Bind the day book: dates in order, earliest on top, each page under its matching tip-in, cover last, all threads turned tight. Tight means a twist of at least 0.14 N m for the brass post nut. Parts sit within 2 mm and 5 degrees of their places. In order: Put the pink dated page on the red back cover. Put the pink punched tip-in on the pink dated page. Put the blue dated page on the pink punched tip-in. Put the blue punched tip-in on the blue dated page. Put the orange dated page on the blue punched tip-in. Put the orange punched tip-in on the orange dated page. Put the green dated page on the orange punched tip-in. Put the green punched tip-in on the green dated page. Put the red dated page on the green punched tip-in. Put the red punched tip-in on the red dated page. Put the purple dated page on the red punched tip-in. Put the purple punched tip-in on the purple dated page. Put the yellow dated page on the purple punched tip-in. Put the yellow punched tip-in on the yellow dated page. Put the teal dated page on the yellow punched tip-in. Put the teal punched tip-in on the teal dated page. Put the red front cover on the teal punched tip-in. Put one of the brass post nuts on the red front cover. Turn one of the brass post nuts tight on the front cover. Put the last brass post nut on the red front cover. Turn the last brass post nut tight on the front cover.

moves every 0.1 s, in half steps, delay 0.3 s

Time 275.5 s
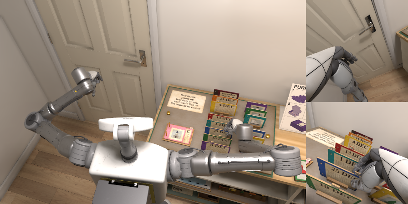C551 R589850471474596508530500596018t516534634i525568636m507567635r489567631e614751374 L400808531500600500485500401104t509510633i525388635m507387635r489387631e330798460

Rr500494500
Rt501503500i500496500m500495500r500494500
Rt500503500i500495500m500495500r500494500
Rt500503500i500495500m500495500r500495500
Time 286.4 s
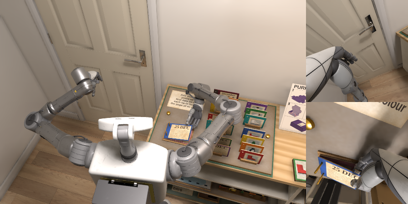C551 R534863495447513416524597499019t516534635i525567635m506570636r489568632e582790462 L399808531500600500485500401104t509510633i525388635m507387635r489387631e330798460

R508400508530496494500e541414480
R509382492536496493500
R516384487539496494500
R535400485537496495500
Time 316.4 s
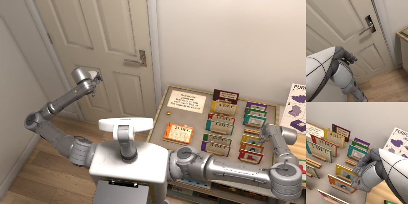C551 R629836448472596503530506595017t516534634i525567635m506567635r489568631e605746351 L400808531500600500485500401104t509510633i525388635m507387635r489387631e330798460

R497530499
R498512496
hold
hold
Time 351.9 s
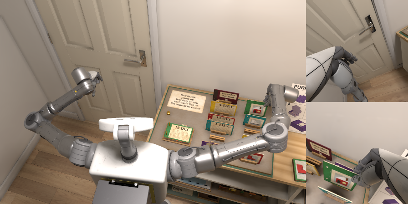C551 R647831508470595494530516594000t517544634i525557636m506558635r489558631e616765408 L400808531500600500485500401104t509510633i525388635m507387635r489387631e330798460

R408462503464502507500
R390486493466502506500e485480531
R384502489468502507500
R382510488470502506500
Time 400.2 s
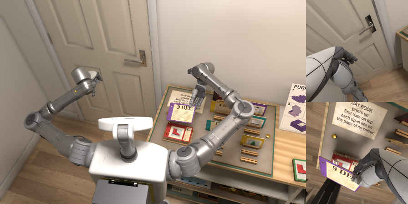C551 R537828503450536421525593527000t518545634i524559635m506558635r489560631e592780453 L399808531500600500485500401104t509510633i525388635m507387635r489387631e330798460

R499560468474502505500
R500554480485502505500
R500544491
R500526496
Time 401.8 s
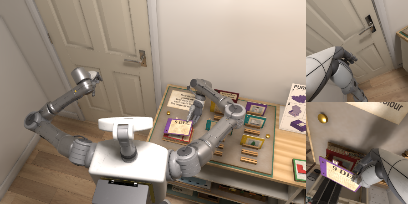C551 R534852493447508415516599499000t518545634i524559635m506558635r489560631e587793457 L399808531500600500485500401104t509510633i525388635m507387635r489387631e330798460

R499510498
R501510497
hold
hold
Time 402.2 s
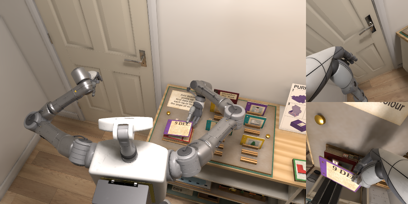C551 R533855493447508416516599500000t518545634i524559635m506558635r489560631e587794457 L400808531500600500485500401104t509510633i525388635m507387635r489387631e330798460

hold
hold
hold
hold
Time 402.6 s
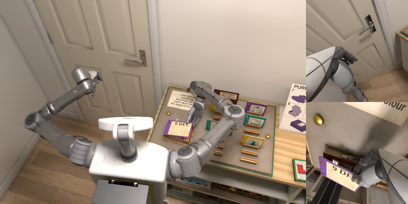C551 R534856493447508416516599500000t518545634i524559635m506559635r489560631e586795457 L400808531500600500485500401104t509510633i525388635m507387635r489387631e330798460

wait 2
R501504497498500496500
R501508497498500494500
R498510496497500493500
R499506498498500490500
R499502498
hold
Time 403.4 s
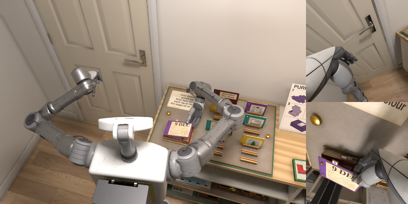C551 R534858493447509416518598499000t518545634i524559635m506559635r489560631e586796457 L399808531500600500485500401104t509510633i525388635m507387635r489387631e330798460

hold
hold
Rt502511496i499494498m500497499
Rt500499500i500499500m500499500
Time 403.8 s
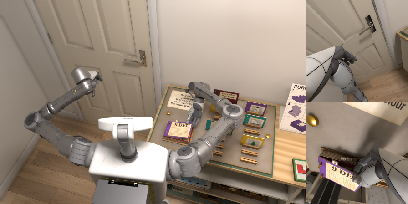C551 R533859493447510416522597498000t518545634i524559635m506559635r489560631e585796458 L399808531500600500485500401104t509510633i525388635m507387635r489387631e330798460

Ri500501500m500501500r500501500
hold
Rt500500499i500501500m500501500r500502500
Ri500501500m500501500r500502500
Rt499495500i500505500m500505500r500505500
Rt499492501i500507500m500507500r500506500
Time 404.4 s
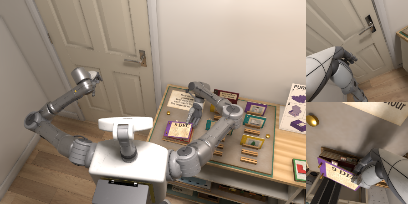C551 R533859493447510416522597498001t517542634i524560635m506560635r489561631e585796458 L399808531500600500485500401104t509510633i525388635m507387635r489387631e330798460

hold
Ri501502500
Rm500502500
Rm500502500
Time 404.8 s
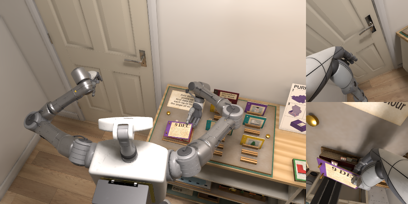C551 R533859493447510416522597498010t517538634i524565635m506565635r489565631e585796458 L399808531500600500485500401104t509510633i525388635m507387635r489387631e330798460

Rm501503501
hold
R499498498
R499496498
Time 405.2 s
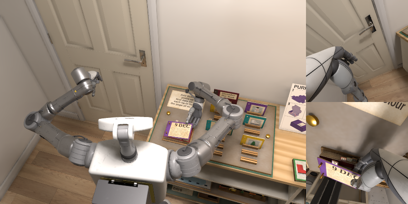C551 R533859493447510416522597498016t516535635i525567635m506566635r489568631e585796458 L399808531500600500485500401104t509510633i525388635m507387635r489387631e330798460

hold
R501496497m500502500
R503494503m500502500
R507494517
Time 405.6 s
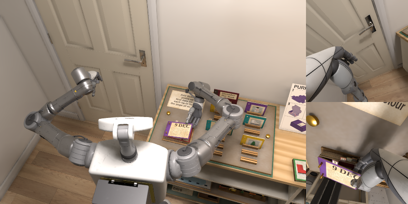C551 R533858494447510416522597498016t516534635i525567635m507567635r489568631e585795458 L399808531500600500485500401104t509510633i525388635m507387635r489387631e330798460

R511490536m500499500
R517486554e449484544
R519464553510498498500m500498500e464458537
R515428539524496494500e502432510
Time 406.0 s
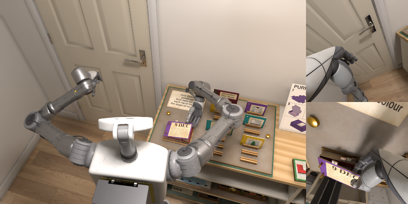C551 R534858494447510416522597498017t516534635i525567635m507569635r489568631e584795459 L399808531500600500485500401104t509510633i525388635m507387635r489387631e330798460

R514402522534496494500
R519396514539496494500
R532406514539496494500
R551420517538496492500
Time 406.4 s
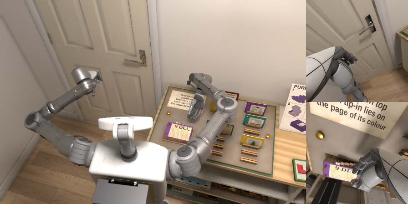C551 R537850506448517416524597505017t516534635i525567635m507568635r489568631e580787464 L399809531500600500485500401104t509510633i525388635m507387635r489387631e330798460

R570442515536496493500
R590460511534496494500
R605478507533498495500e541476449
R612490506531498495500
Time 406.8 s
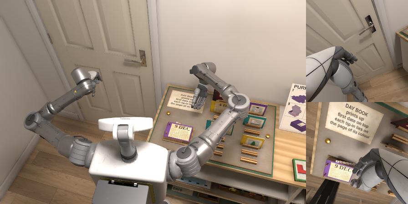C551 R544832510452542423528590532016t516534635i525567635m507567635r489568631e590772456 L399808531500600500485500401104t509510633i525388635m507387635r489387631e330798460

R612494506528496494500
R611498504528496494500
R609498505528498494500
R609498505528498494500
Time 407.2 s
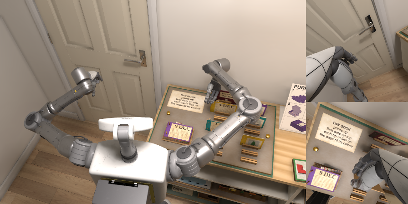C551 R562827513456560433530580551016t516534635i525567635m507567635r489568631e599767445 L400808531500600500485500401104t509510633i525388635m507387635r489387631e330798460

R609498505530496494500
R610498502530496494500
R608498503528498494500
R609498505528498494500
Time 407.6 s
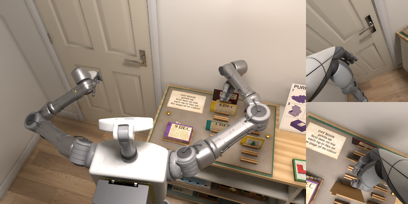C551 R585828515460573445532567567016t516534635i525567635m507567635r489568631e606767435 L400808531500600500485500401104t509510633i525388635m507387635r489387631e330798460

R609500505530498494500
R606500504530498494500
R608498503530498494500
R608500503530496494500
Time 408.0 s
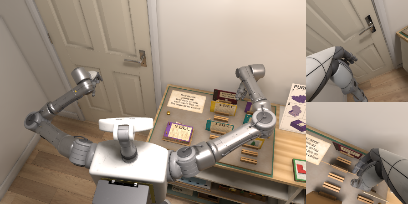C551 R611828518464586463532549581016t516534635i525567635m507567635r489568631e610768427 L400808531500600500485500401104t509510633i525388635m507387635r489387631e330798460

R602510499533496495500e503516497
R592524491534496494500e507526482
R576540480534498494500e513532470
R554560474533498495500e514536461
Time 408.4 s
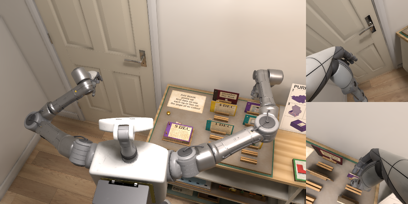C551 R632828519468592479532532589016t516534635i525567635m507567635r489568631e612771423 L400808531500600500485500401104t509510633i525388635m507387635r489387631e330798460

R532568478526498495500
R510568489
R498562496
R494550501
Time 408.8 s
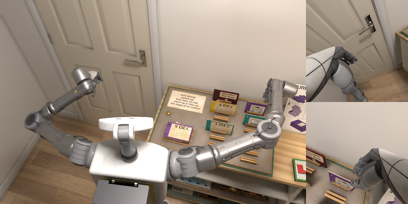C551 R651836518473596503530506595016t516534635i525567635m507567635r489568631e614776417 L400808531500600500485500401104t509510633i525388635m507387635r489387631e330798460

R495530498
R497510497
hold
hold
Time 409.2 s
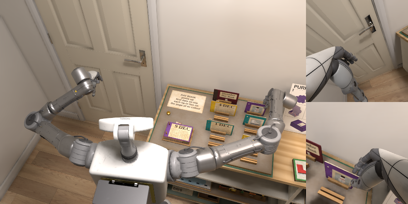C551 R653848516473596508529500596016t516534635i525567635m507567635r489568631e614783416 L400808531500600500485500401104t509510633i525388635m507387635r489387631e330798460

hold
hold
hold
R495496498
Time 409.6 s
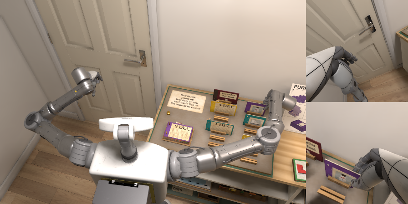C551 R653851516474596508529500596016t516534635i525567635m507567635r489568631e614784416 L400808531500600500485500401104t509510633i525388635m507387635r489387631e330798460

hold
R496496500
R497496499
hold
Rt500503500i500499500m500498500r500499500
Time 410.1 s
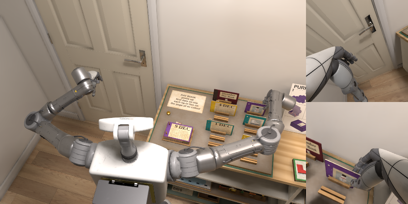C551 R653851517474596508529500596016t516534635i525567635m507567635r489568631e614784415 L400808531500600500485500401104t509510633i525388635m507387635r489387631e330798460

Rt501506500i500495500m500495500r500496500
Rm500495500
Rt501505500i500495500m500494500r500496500
Rt501505500i500495500m500494500r500496500
Rt501505500i500495500m500494500r500496500
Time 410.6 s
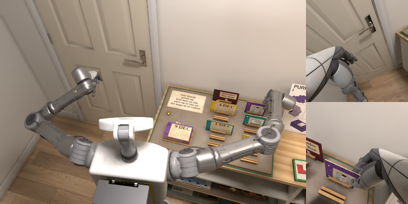C551 R653851517474596508529500596012t516537635i525565635m507565636r489566631e614784415 L400808531500600500485500401104t509510633i525388635m507387635r489387631e330798460

Rt501505500i500495500m500495500r500496500
Rt501506498i499498499m499498499r500494500
Rt501514494i498494497m499496497r500493500
Rt502522490i497490495m499494496
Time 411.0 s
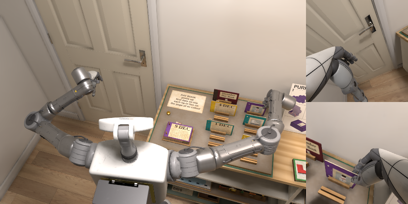C551 R653851517474596508529500596000t517542635i525559636m507559636r489561631e614784415 L400808531500600500485500401104t509510633i525388635m507387635r489387631e330798460

Rt502522490i498489495m500493496
Rr500505500
Rr500505500
Ri498488495m499492496
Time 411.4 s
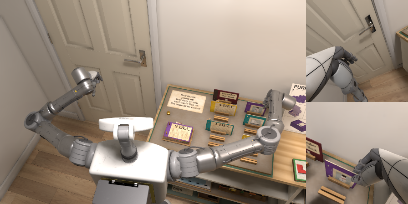C551 R653851517474596508529500596000t517544634i525558635m506558636r489555631e614784416 L400808531500600500485500401104t509510633i525388635m507387635r489387631e330798460

Rr500499499
hold
Rt504520492
hold
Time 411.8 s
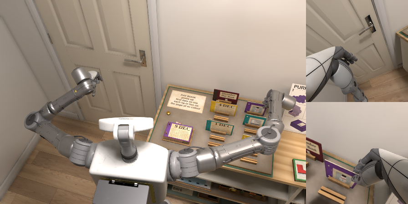C551 R653851517474596508529500596000t518545634i525558635m507558635r489558631e614784415 L400808531500600500485500401104t509510633i525388635m507387635r489387631e330798460

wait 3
R497482497
R497464499
R493434505492502501500
R488412512482502503500
R485396520474502505500
R481396526467504505500
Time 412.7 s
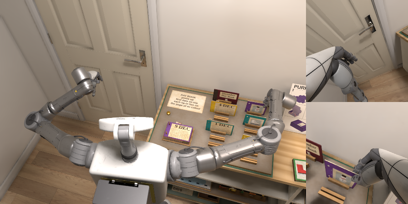C551 R653848517474596508529500596000t518545634i525558635m507558635r489556630e615782415 L400808531500600500485500401104t509510633i525388635m507387635r489387631e330798460

R478410525467504505500
R478424520471502504500
R476432515473502503500
R448446505470502506500e437478591
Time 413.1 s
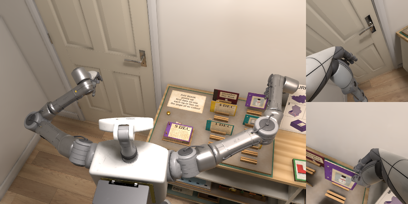C551 R650829520470595493531517593000t518545634i525558635m507558635r489556630e610774426 L400808531500600500485500401104t509510633i525388635m507387635r489387631e330798460

R413462496466502506500e485496520 Le502504504
R401482482467504505500
R392502473470504506500
R389506474472502506500
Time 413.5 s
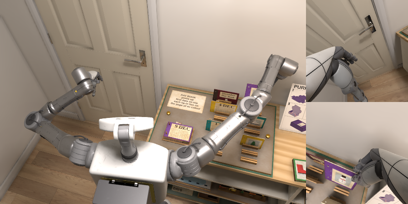C551 R644815523466591475532537587000t518545634i525558635m507558635r489556630e597768448 L400808531500600500485500401104t509510633i525388635m507387635r489387631e330797460

R387512477473502507500
R386510480473502507500e499504503
R386510478473504507500e496502506
R386510478473504507500e491504515
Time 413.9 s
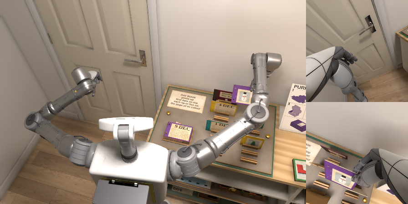C551 R626813519463583459533553578000t518545634i525558635m507558635r489556630e604770439 L400808531500600500485500401104t509510633i525388635m507387635r489387631e330798460

R387512477473502507500
R387510477473502507500
R389510476473504507500e482500529
R387510477473504507500e479484531
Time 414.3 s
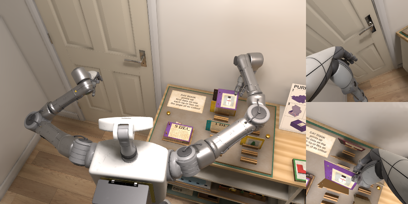C551 R601815514459571443532570564000t518545634i525558635m507558635r489556630e604770438 L400808531500600500485500401104t509510633i525388635m507387635r489387631e330798460

R387510477474502505500e476488535
R387510477474502505500e471482539
R389514476473504507500e469492540
R389512476473504507500e467502540
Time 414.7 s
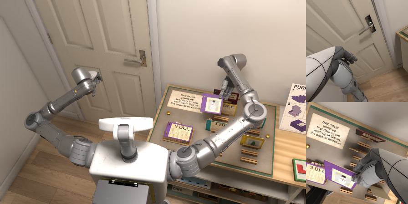C551 R578817509455557432530582549000t518545634i525558635m507558635r489556630e602769442 L400808531500600500485500401104t509510633i525388635m507387635r489387631e330798460

R389516476473504507500
R394528472470504506500
R404548470468504507500
R421572469466504508500
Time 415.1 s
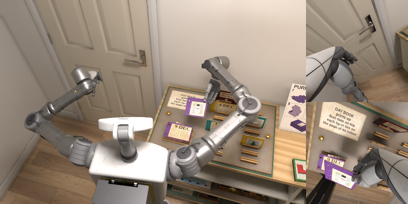C551 R555819504451542423528591532000t518545634i525558635m507558635r489556630e597767448 L400808531500600500485500401104t509510633i525388635m507387635r489387631e330798460

R441590469466504508500
R461594471470504506500
R474586476478504505500
R487564484488502503500
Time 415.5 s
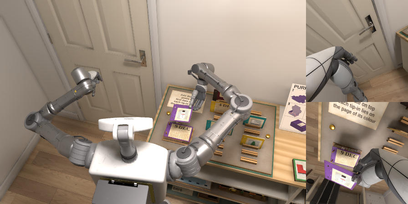C551 R535827498448522417525596510000t518545634i525558635m507558635r489556630e590775456 L399808531500600500485500401104t509510633i525388635m507387635r489387631e330798460

R494544492
R498522496
hold
hold
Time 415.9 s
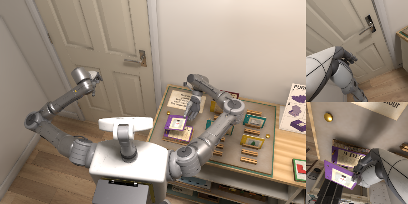C551 R529844494446506416522597493000t518545634i525558635m507558635r489556630e585787460 L400808531500600500485500401104t509510633i525388635m507387635r489387631e330798460

hold
hold
hold
R505498496
hold
